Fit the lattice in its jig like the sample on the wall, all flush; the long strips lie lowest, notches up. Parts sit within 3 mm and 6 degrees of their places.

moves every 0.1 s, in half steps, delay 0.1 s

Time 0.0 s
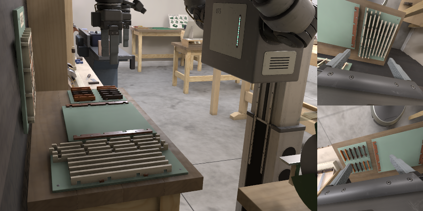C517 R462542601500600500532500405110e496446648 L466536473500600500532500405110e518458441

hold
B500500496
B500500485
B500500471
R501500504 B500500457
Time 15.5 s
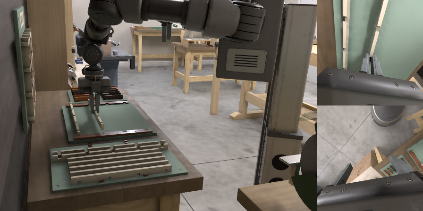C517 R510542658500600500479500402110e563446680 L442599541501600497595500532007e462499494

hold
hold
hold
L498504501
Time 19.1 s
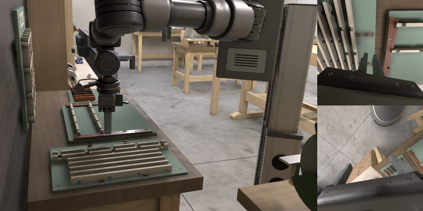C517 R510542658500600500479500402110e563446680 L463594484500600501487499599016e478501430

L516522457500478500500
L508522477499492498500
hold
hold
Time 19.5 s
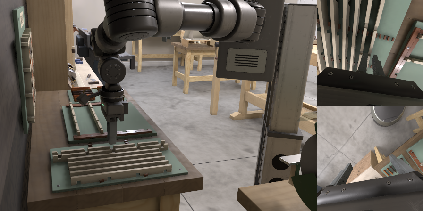C517 R510542657500600500479500402110e563446680 L467598474500600500469500595015e483503422

L501500502500500500500
hold
L502502499
L502518499
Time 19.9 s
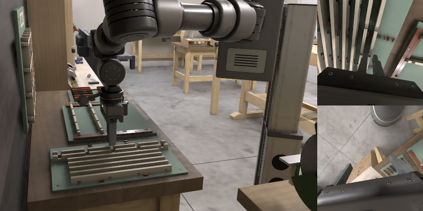C517 R510542658500600500479500402110e563446680 L467598474500600500468500595015e483503422

L502532499
L500532500
L500518500501500502485
L500506500
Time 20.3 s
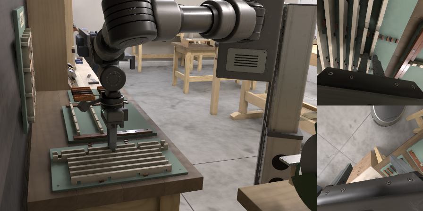C517 R510542658500600500479500402110e563446680 L467603474500600500468500595015e483506423

hold
L500500500
hold
hold
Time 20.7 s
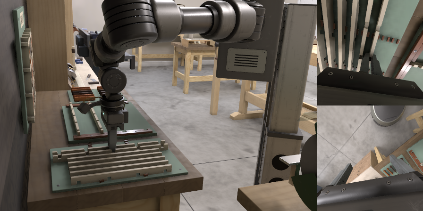C517 R510542658500600500479500402110e563446680 L467604474499600500468499595008e483507423

L500496500
L500474500
L499450504500502500500
L498440528499518498500
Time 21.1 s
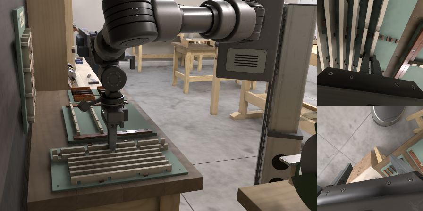C517 R510542658500600500479500402110e563446680 L467601474499600500469499595007e483506422

L496448556498536499500e466462546
L493466581498550499500e450468569
L490486593499556498500e446480585
L491498597499558498500
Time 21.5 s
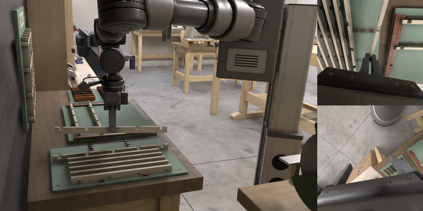C517 R510542658500600500479500402110e563446680 L466592486500600499494501600007e478499430

L491500597499558498500
L491500597500560500500
L491500597500560500500
L491500597499560498500
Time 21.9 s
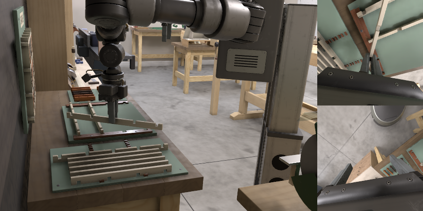C517 R510542658500600500479500402110e563446680 L464592505501600499534501594007e468498449

L491500597499558498500
L491498597499558498500e481488602
L491498597500558500500
L491498597502560499500
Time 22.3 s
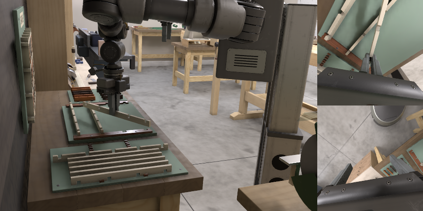C517 R510542658500600500479500402110e563446680 L462592524501600497569501573007e463497469

L491504595502560499500
L491512588499554498500
L492520578500546500500
L496530549500530500500
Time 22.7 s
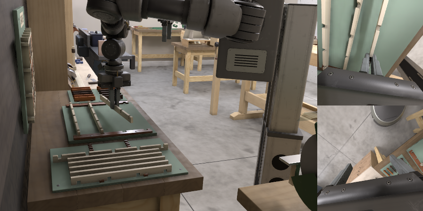C517 R510542658500600500479500402110e563446680 L461593543502600497591500541007e462497488

L498534521
L501524502500504500500
hold
hold
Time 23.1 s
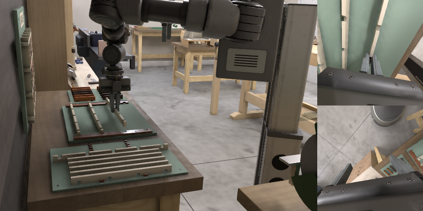C517 R510542658500600500479500402110e563446680 L460599547501600497595500532007e462501496

hold
L500500500
L500504500
L499510498
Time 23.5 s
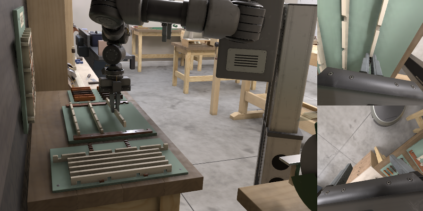C517 R510542658500600500479500402110e563446680 L460599547501600497595500532007e462501496

L500512500502500501500
L499512502
L497510505502500501500
L499510504502500501500
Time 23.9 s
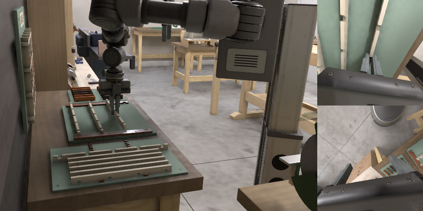C517 R510542658500600500479500402110e563446680 L460601547501600498595500532007e462502496

L499510502505500503500
L501508502
L500506500
hold
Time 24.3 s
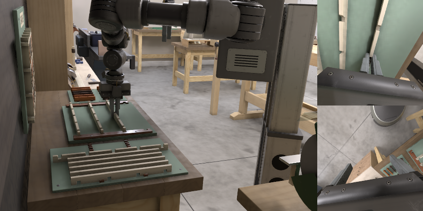C517 R510542657500600500479500402110e563446680 L460603548499600500595501532007e462504494

L500502500502500499500
hold
hold
L500504500500500500510
L500504500500500500508
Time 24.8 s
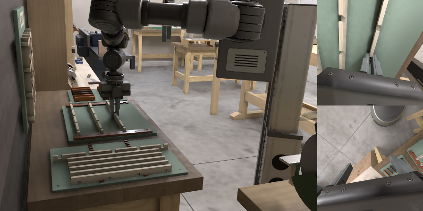C517 R510542658500600500479500402110e563446680 L460603548500600500595500532007e462504494

hold
hold
L500496500
L499474498
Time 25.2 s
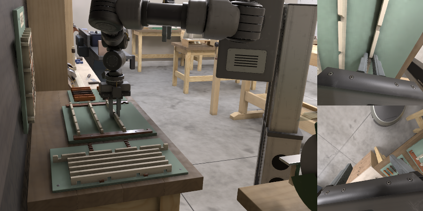C517 R510542658500600500479500402110e563446680 L460603548500600500595500532015e462504494

L502452491500494500500
L505452461500478500500
L508466429500462500500e498474425
L510482407500448500500e500486408
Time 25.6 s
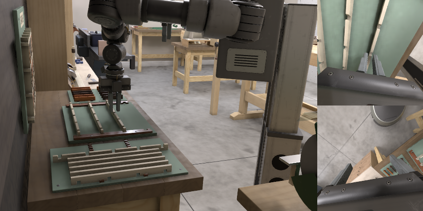C517 R510542658500600500479500402110e563446680 L460597545500600500593500537015e462500490

L512492400500444500500e504496401
L512500400500442500500e509502403
L512502400499442498500
L512500400499442498500
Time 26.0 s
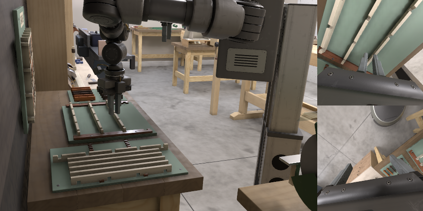C517 R510542657500600500479500402110e563447680 L462594526499600501573500568015e462498471

L512500400500442500500
L512500400500442500500
L512500400500442500500
L512500400499442498500
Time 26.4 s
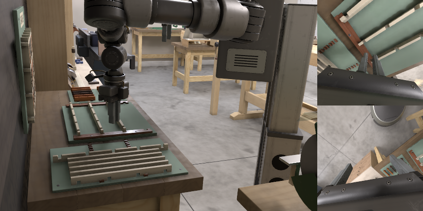C517 R510542658500600500479500402110e563447680 L464594506499600501540500592015e467500451

L510500401499442498500e548498408
L510498401500442500500
L512500402500442500500
L513504406499446498500
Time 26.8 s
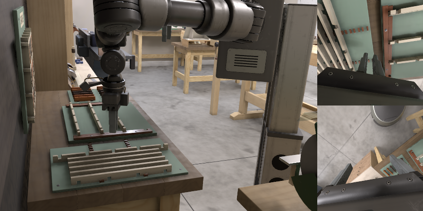C517 R510542658500600500479500402110e563447680 L466594486500600501501499600015e477500432

L510510416499454498500
L507518439498470501500
L504524463498486501500
L502518485
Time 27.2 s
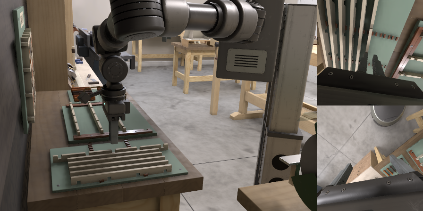C517 R510542657500600500479500402110e563447680 L469596470500600501470499595015e487503418

hold
hold
hold
L501516502
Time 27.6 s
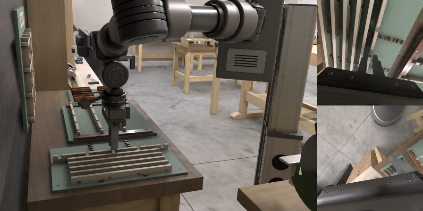C517 R510542658500600500479500402110e563446680 L469598468500600500468500595015e488504417

L499532502500502500500
L499532502
L498518501500500500485
L500508500
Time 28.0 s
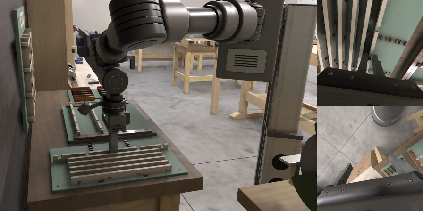C517 R510542658500600500479500402110e563446680 L469603468500600500469500595015e487506418

hold
hold
L500496500
L500474500e503480497
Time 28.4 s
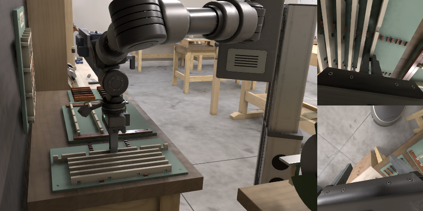C517 R510542658500600500479500402110e563446680 L469604468500600500469500595008e487507418

L502450506500504500500e503466497
L506440534500518500500
L509448564499534498500
L509468593498548499500
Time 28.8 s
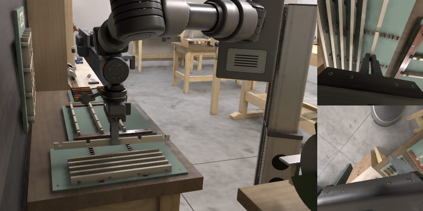C517 R510542657500600500479500402110e563446680 L469595472500600500476499597007e487502418

L510486608498556499500
L512498616499560498500e430488609
L512500616501560498500
L513500613501562498500
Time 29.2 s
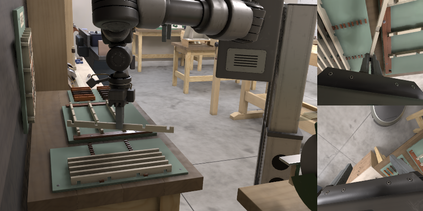C517 R510542658500600500479500402110e563446680 L471592493501600499514501599007e474499436

L513498613500560500500
L513500613500560500500
L514500615499560498500e470494622
L512500616499560498500e479494623
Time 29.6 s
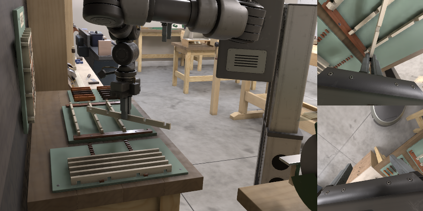C517 R510542658500600500479500402110e563446680 L474592516501600498553501585007e465498460

L511498614500560500500e487494623
L513500613500560500500e493498617
L512502609500560500500e503498614
L511510599499552498500e508506602
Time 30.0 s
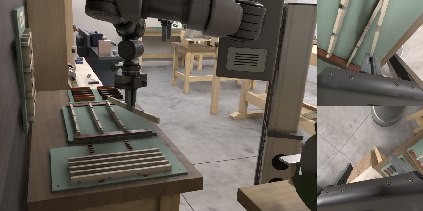C517 R510542658500600500479500402110e563446680 L476592539501600497583501555007e462497485

L509518585501544498500e511512586
L505530553502526499500
L503536522502512501500
L499524502
